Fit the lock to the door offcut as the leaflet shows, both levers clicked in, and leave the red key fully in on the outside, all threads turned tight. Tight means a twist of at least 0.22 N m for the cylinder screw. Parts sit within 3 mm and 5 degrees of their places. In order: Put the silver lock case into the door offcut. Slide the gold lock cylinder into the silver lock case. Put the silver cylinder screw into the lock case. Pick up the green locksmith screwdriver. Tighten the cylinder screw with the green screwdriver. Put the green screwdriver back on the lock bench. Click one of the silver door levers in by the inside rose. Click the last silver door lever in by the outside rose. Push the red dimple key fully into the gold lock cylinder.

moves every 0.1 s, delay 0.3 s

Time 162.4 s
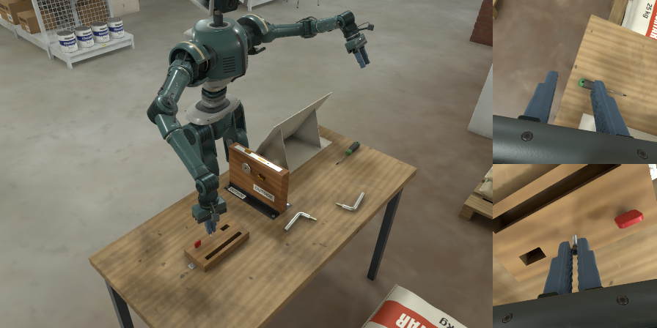C537 R475758506501600500415501447008e433667557 L639682682547582467441501419039e583668763

R512451513499494502500
R517447518499492503500
R521446522499490503500
R524448523500489503500
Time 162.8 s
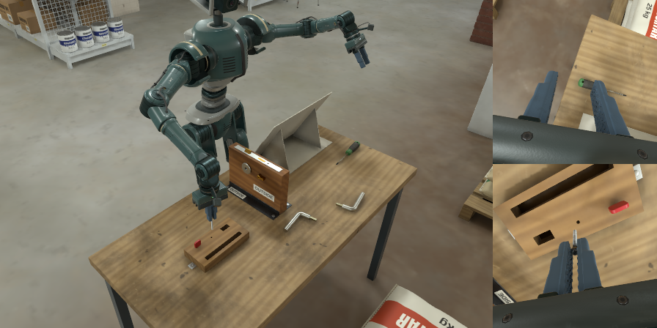C537 R478740509500600499418499443008e427661559 L639682682547582467441501419039e583668763

R527448525500488503500e508482499
R529451526501487503500e513482498
R531452527502487502500e516483498
R533456529503486502500
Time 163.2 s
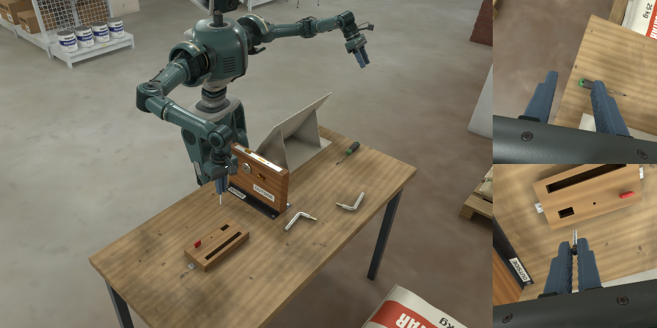C537 R488717519496600497429495430008e426655559 L639682682547582467441501419039e583668763

R537459531503485501500
R542469534503485500500
R545480536504485498500
R546498538504486497500
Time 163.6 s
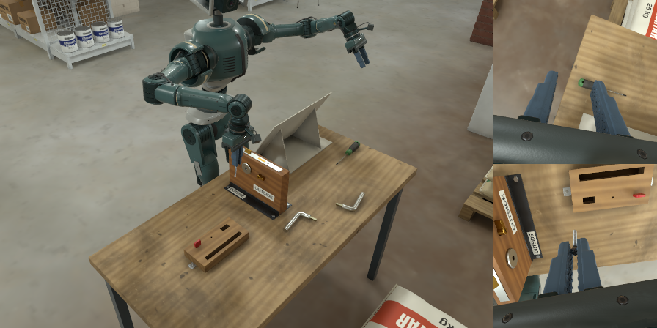C537 R502698532494600499445495416008e435647558 L639682682547582467441501419039e583668762

R544515538502488496500e529497500
R537528534500490496500
R530533530499491496500
R522526523499492497500
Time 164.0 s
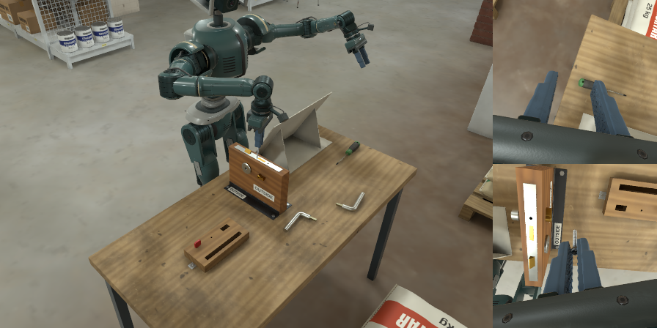C537 R521696548497600501464500407008e448644558 L639682682547582467441501419039e583668763

R514513515499492498500
R507505507
hold
hold
